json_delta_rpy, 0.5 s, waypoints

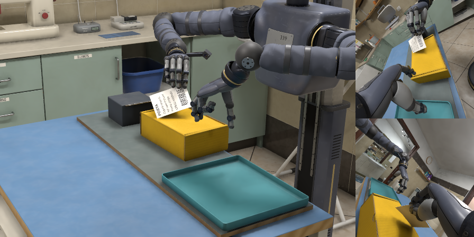R 473 -20 1056, 38 62 -69, 32 61 73, 0, tips 15 39 124, 22 50 125, 4 51 125, -12 48 121, -28 49 110. L 506 198 1021, 0 0 -100, -40 92 0, 86, tips 15 4 124, 24 -97 125, 6 -97 126, -9 -40 66, -22 -39 60. Base. Camera 1355 1385 1562, -49 -80 -35, -85 52 1

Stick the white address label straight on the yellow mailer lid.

{"right": {"position": {"x": -16.6, "y": 26.6, "z": -26.0}, "rotation": {"roll": -1.5, "pitch": 2.9, "yaw": 16.9}, "thumb": {"thumb_x": 0.5, "thumb_y": 9.7, "thumb_z": -3.3}, "index": {"index_x": -0.9, "index_y": -6.3, "index_z": -2.5}, "middle": {"middle_x": 0.2, "middle_y": -2.6, "middle_z": -1.6}, "ring": {"ring_x": 0.4, "ring_y": -0.3, "ring_z": 0.0}, "little": {"little_x": 0.1, "little_y": 0.0, "little_z": 0.0}}, "left": {"position": {"x": 0.4, "y": -0.6, "z": 0.2}, "thumb": {"thumb_x": 0.0, "thumb_y": 0.2, "thumb_z": 0.0}, "index": {"index_x": -0.1, "index_y": 0.7, "index_z": 0.7}, "middle": {"middle_x": 0.0, "middle_y": 0.2, "middle_z": -0.8}, "ring": {"ring_x": 0.0, "ring_y": 0.0, "ring_z": 0.1}, "little": {"little_x": 0.1, "little_y": 0.1, "little_z": 0.0}}, "base": {"forward": 0.6, "left": 0.0, "turn_left": 0.0}}
